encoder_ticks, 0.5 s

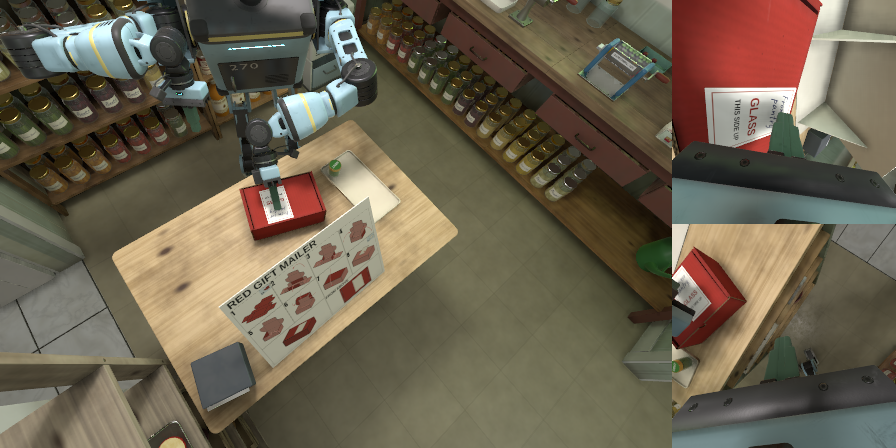R joints 141 56 -88 139 -83 92 -77, 379 -212 195, 33 0 -94, -32 -94 -11, 0. L joints 125 4 -102 87 -127 79 5, 620 -30 106, 70 7 -71, 70 6 71, 0. Torso joints 412. Base. Camera 1052 -49 950, -37 19 -91, 24 97 10
3653,2690,1051,3631,1107,3100,1168,0,3466,2099,883,3033,608,2949,2101,0,412,0,0,2048

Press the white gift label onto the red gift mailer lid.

3652,2690,1051,3631,1105,3099,1168,0,3460,2098,864,3074,596,2960,2147,0,412,0,0,2048
